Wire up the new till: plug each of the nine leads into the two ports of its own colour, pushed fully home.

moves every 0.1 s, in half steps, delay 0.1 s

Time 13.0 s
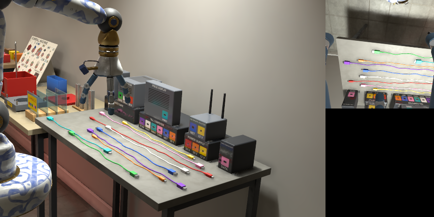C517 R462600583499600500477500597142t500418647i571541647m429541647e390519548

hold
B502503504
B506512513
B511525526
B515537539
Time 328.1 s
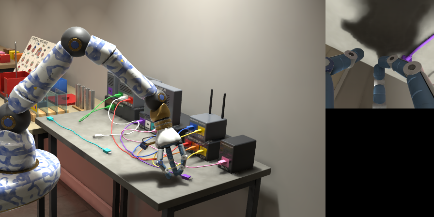C517 R520660592531588463576500565017t500464647i507502645m494503646e433557607

R505498509500496500500
R512498517500490500500
R518500528500484500500
R522500533500480500500
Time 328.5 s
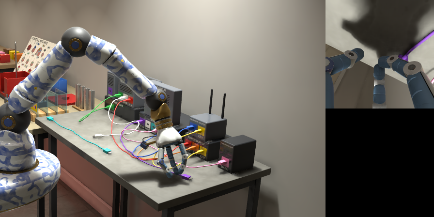C517 R522659595533588465573500569017t500464647i507502645m494503646e434557608

R525498534500480500500
R522498533500480500500
R518500526500484500500
R513500519499490498500
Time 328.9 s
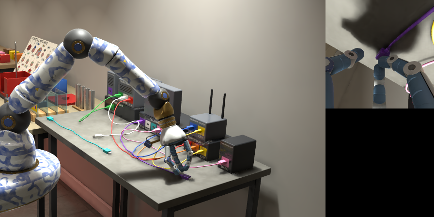C517 R527659602538588470562500579017t500464647i507502645m494503646e436559608

R505500509499494498500
hold
hold
hold
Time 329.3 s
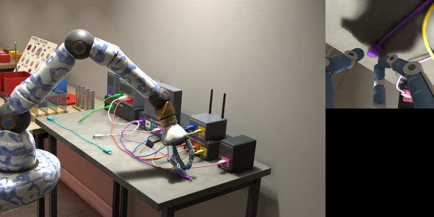C517 R528660604539587471559500581017t500464647i507502645m494503646e436559608

hold
R503504501
R504508501501502502500
R504510501
R502510499
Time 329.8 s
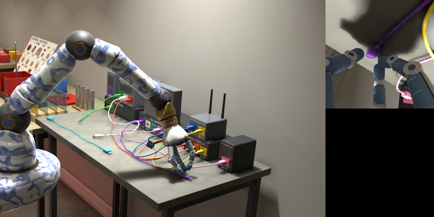C517 R529661604538588471559500580017t500464647i507502645m494503646e437560608

R502510499
R500510500
R500510500
R500508500
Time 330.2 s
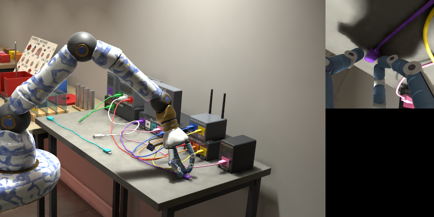C517 R529663604538588471559500580017t500464647i507502645m494503646e438561609

R500506500
R500506500
R501506502
R501506502
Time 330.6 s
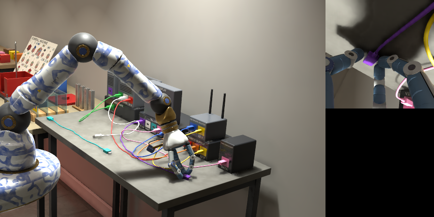C517 R529665604538588471559500580017t500464647i507502645m494503646e439561609

R500506500
hold
hold
R500500500t500501500
hold
Rt500502499
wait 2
Rt500499500
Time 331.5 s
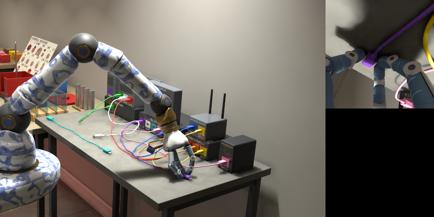C517 R529665604538588471559500580016t500466646i506502645m493503646e439562609

Rt500503501i498501502m503499501
R500502500
R502504499
R503508497t500505500i498500501
Rt500506498i494498496m510495494
Rt500522491i476487480m529485476
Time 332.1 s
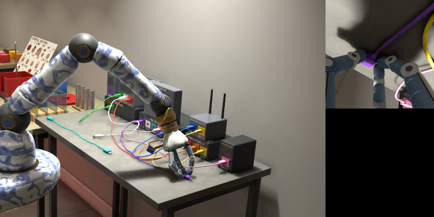C517 R529665604539588471559500580013t500470647i504501646m492503648e439562609

R500500500t500535481i463480459m542478454
R497482503t500539476i460479449m544477445
R482462510502496499500t500536478i461479453m543478449
R460450525502490499500t500531483i465481462m539480459
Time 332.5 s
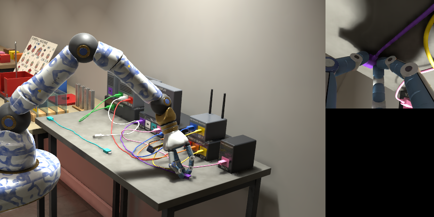C517 R528663604538588471559500581008t500474645i503501645m494501646e436559609

R441446538500484500500t500526487i468482469m536481466
R427446547500482500500t500530484i465480463m539480459
R419450554500480500500t500533481i462479456m541478452
R418456563500478500500t500536477i460478450m544477445
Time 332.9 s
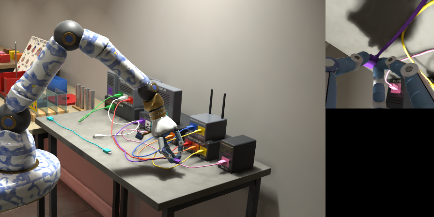C517 R515651613543587477549499587008t500474645i503501645m494501647e420548610

R424462573501478502500
R431470580501478502500
R438478588501478502500
R444484594501478502500t500535478
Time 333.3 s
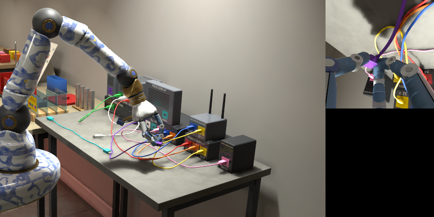C517 R499643629546587485534499594007t500475644i503502645m494502647e406543612

R447488597500478500500
R448490599500478500500
R450490598501480502500t500534479i461478453m543477448
R449490596501480502500t500534480m542477449
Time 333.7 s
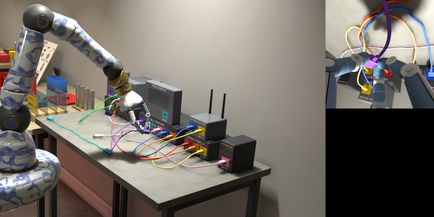C517 R488640651548587492518499598007t500475644i503502645m494502647e401541616

R449490596503478501500t500531483i464479460m540478455
R450490598502478499500t500526487i467481467m537480463
R452490598500478500500t500529485i465480463m539479459
R452490598501478502500t500526488i468482469m536481465
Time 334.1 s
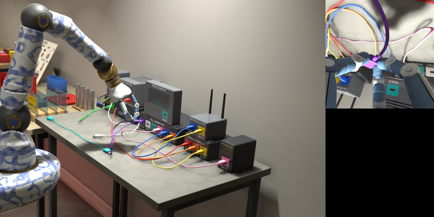C517 R476638673549587500502499600008t500474645i503502645m494501647e400542619

R449488596503480501500t500526487
R449490596502480499500e518508521
R450490598502478499500
R452488598503478501500t500528486i467481466m538480462
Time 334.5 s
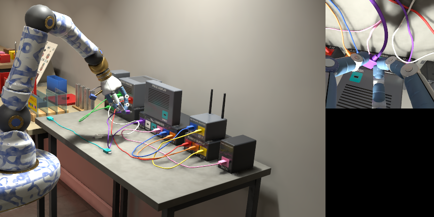C517 R465636694548587508487498599008t500474645i503501645m494501647e403544625

R450488598503478501500t500528485
R452488598502478499500t500526487i468482469m536481465
R452488598502478499500t500530484i465480463m539480459
R449488596502478499500t500528486i467481466m537480462
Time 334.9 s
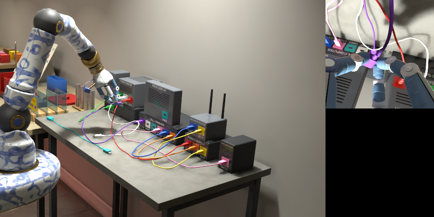C517 R454634716546587516471498596008t500474645i503501645m494501647e408547634

R449492596502480499500t500528485
R449496596503480501500t500530484i465480463m539480459
R447500597503478501500t500533480i462479456m541478452
R447506595502478499500t500536477i460478450m543477445
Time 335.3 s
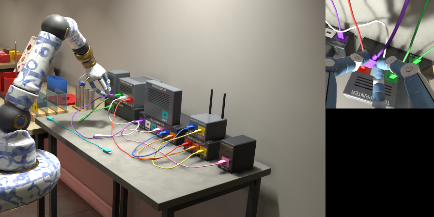C517 R443632738542588523456497590008t500474645i503501645m494501647e411554646

R446514593502478499500
R448522593503478501500
R459524589503480501500e506554564
R482522581502484499500
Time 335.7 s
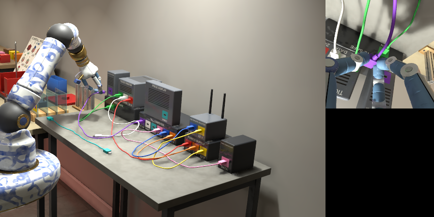C517 R431636758538588530442497582007t500474644i503502645m494501647e411565661

R506514564502490499500
R522506543
R525502523
R516500509t500532482i463479458m541478453
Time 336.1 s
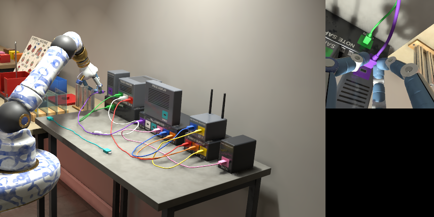C517 R432639771536588532438497578007t500475644i503502645m494501647e412574669

Rt500527487i468481467m537481463
Rt500525487i469482469m536481465
hold
R503500501502498499500t500525488i470483471m535482467
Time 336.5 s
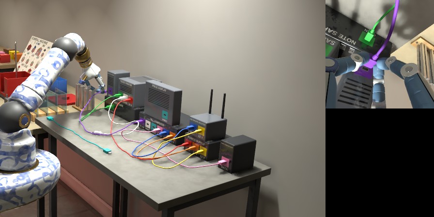C517 R433639771536587533438497578008t500474645i503501645m494501647e412574669

R504500505t500524489i471483473m534483469
R506498506501498502500t500523490i471484474m533483470
R506500506t500522490i472484475m532483471
R507498508503500501500m532484472
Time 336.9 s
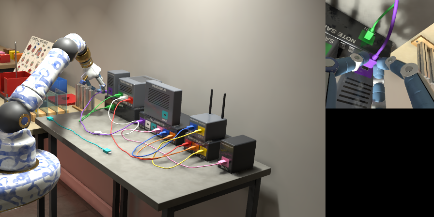C517 R434639773535587534436496577008t500473645i503501645m494501647e413575670

R505498509503498501500
R507500508t500522490
R508500506i473485476
R506500506m531484473
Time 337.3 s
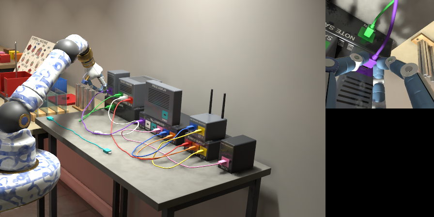C517 R436639774534587535436494576008t500473645i503501645m494501647e413577671

R509500507
R509502507
R508502506
R511502507t500525488i469483471m534483468
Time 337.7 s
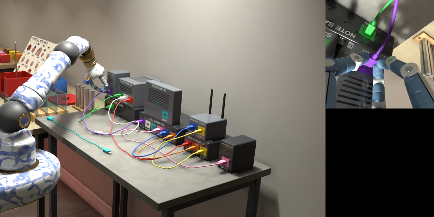C517 R437640776534587535436495576008t500473645i504501645m494501647e413579672

R500500500t500529485i465481464m538481461
Rt500531483i464480461m539480458
R499502498
hold
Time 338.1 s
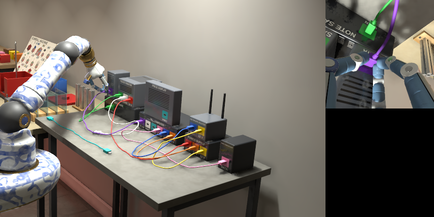C517 R437639776534587535436495577008t500474645i504501645m495501646e413578672

Rt500530484i464480462
hold
Rt500528485i466481464m537481461
Rt500523489i471484473m532484470
R504502499t500521491i473485476m530485474
R508502497
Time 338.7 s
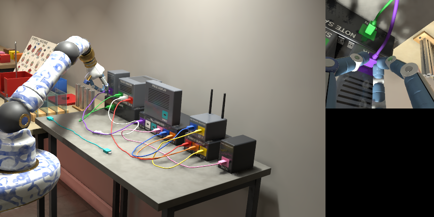C517 R437640776534587535436494576008t500474645i504501645m495501647e413578672

R505500502t500524488i469483471m533483468
R501500508t500527486i466482466m536481464
R503502508t500530483i464480461m538480459
R508502504
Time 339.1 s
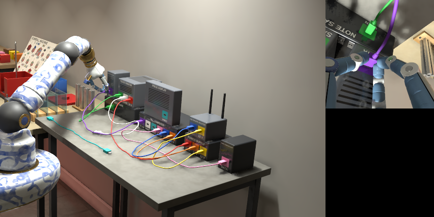C517 R437639776534587535436495577008t500474645i504501645m495500646e413579672

R510504503
R511504507t500530484
hold
hold
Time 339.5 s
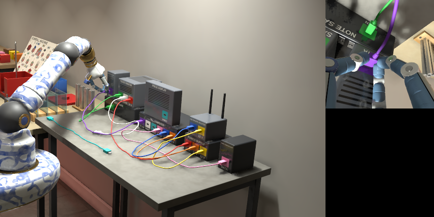C517 R437639776534587535436494577008t500474645i505501645m496501646e413579672

hold
R514504510497500497500t500533481i461479455m540479453
R517504513494500496500t500536478i459478450m541478448
R521506512503500503500t500536477m541478447
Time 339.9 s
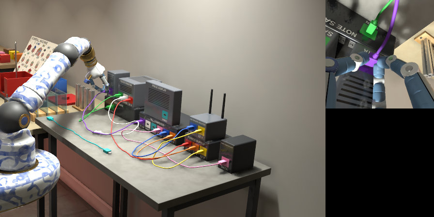C517 R438639776535588532436497577008t500474645i505501645m496501646e412581674

R523506511512498509500i458478449
R525508510507492502500
R520508510501490491500i458478449
R519508510497502492500
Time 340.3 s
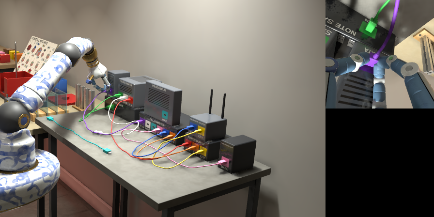C517 R439639777532587537434493575007t500475644i505501645m496501646e414579672

R520508514497514499500m541477447
R521508512500504500500
R520508510501490497500
hold
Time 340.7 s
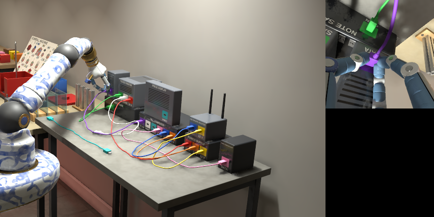C517 R439639777533588535436493577007t500474644i505501645m497501646e413581673

R518508509499500498500
R510508505
R503506501
R502506499
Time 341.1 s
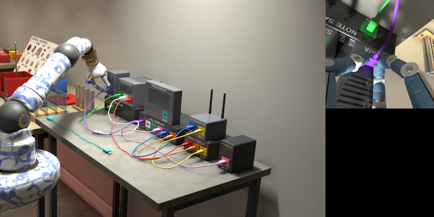C517 R439639777534587535437494577007t500475644i505501645m496501646e413580673

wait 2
Rt500518491i469483470m532483468
Rt500492500i499501499m500501498
Rt500489500
Rt500489500i499501499
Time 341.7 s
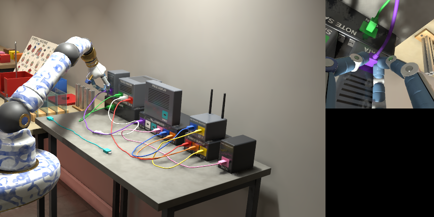C517 R439639777534587535436494577011t500471644i505502645m494501646e413580673

Rt500494501m503500498
Rt500500502
hold
hold
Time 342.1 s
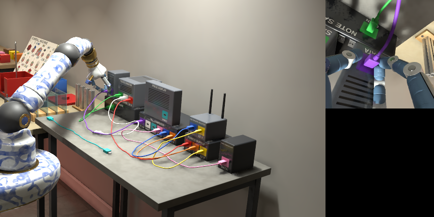C517 R439640777534587535436494577018t500464645i506504645m493504646e413580673

Rt500500501
hold
hold
R490488491
R478474480
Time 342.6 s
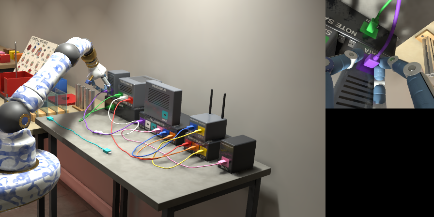C517 R438639776534587535436494577018t500464647i506504645m493504646e413579672

R465462461
R455464446500498500500
R461476431498486501500
R472488427497474499500e516438420
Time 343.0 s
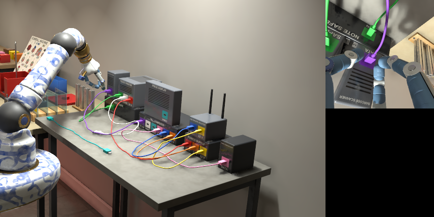C517 R430632765533587537433494574018t500464647i506503645m493503646e412565661

R490502436497466499500
R502512446498462501500
R509518454498460501500
R512518456497462499500
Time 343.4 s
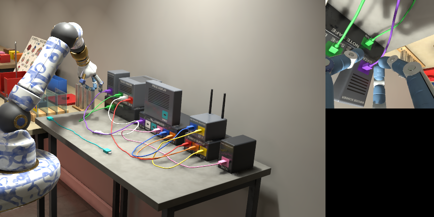C517 R430634753522587544415495553018t500464647i506503645m493503646e418557646

R511518458497462499500
R511516458497462499500
R510516456498462501500
R511516458498462501500
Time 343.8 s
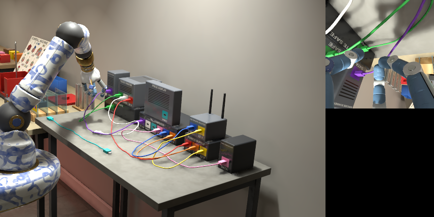C517 R431637744510587548404496527018t500464647i506503645m493503646e425556636

R513516457497462499500
R513518457497462499500
R513518457498462501500
R511518458498462501500e561540455
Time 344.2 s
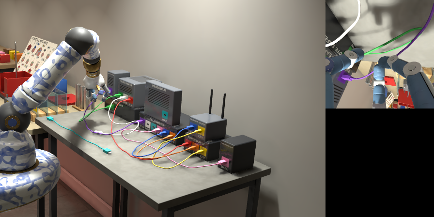C517 R434641735496587549400497499018t500464647i506503645m493503646e435561626

R511516458500460500500
R511516460499460498500
R511516458497462499500
R511516458498462501500
